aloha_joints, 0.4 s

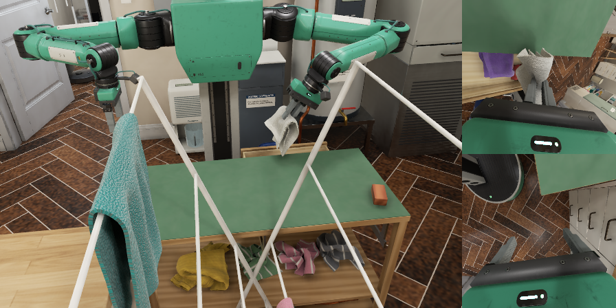R joints 91 81 -89 134 91 -91 -36, 392 -362 1008, 0 -1 -100, 100 -2 0, 100. L joints 66 74 -77 134 -80 60 53, 387 204 971, -4 -55 -83, 0 -83 55, 12. Torso joints 652. Base. Camera 1498 -81 1531, -85 7 -53, 10 99 -4
[1.159, 1.294, -1.340, 2.347, -1.404, 1.051, 0.926, 0.11, 1.580, 1.422, -1.560, 2.342, 1.582, -1.589, -0.633, 0.91, 0.652, 0.000, 0.000, 0.000]

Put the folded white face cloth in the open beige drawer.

[1.039, 1.545, -1.373, 2.406, -1.288, 0.927, 0.633, 0.06, 1.579, 1.420, -1.560, 2.340, 1.582, -1.589, -0.632, 0.91, 0.652, 0.000, 0.000, 0.000]
